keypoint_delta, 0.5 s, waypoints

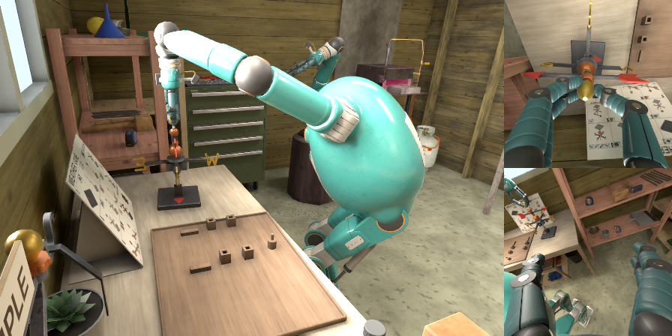R 196 164 1566, -82 50 -29, -21 21 95, 126, tips 0 -75 146, 12 74 147, -12 74 147. L -232 249 1000, 0 100 0, 23 0 -97, 15, tips 0 15 145, 12 -16 146, -12 -18 146. Base. Camera 525, 1 37 93, 100 -2 0

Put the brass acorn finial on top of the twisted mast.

L500510500497501514503501485t500480490i500516493m500518493 B500500500
